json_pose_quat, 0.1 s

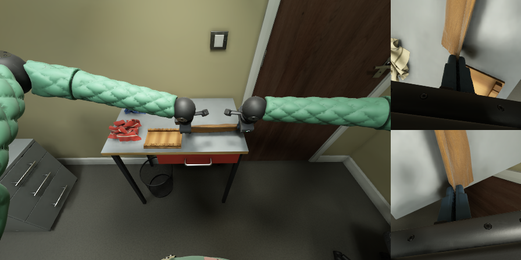R 700 -219 862, 46 0 -89, 89 2 46, 3. L 693 40 863, 45 0 -89, -89 0 -45, 2. Base. Head 0 46. Camera 144 -2 1418, 69 0 -72, 0 -100 0
{"right": {"position": [0.700, -0.219, 0.862], "rotation": [0.169, 0.680, 0.695, 0.163], "gripper": 0.003}, "left": {"position": [0.693, 0.040, 0.863], "rotation": [0.164, -0.686, 0.689, -0.165], "gripper": 0.002}, "base": [0.000, 0.000, 0.000], "head": [-0.001, 0.800]}

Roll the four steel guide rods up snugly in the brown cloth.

{"right": {"position": [0.695, -0.219, 0.855], "rotation": [0.186, 0.676, 0.690, 0.180], "gripper": 0.006}, "left": {"position": [0.688, 0.040, 0.856], "rotation": [0.182, -0.682, 0.685, -0.182], "gripper": 0.000}}
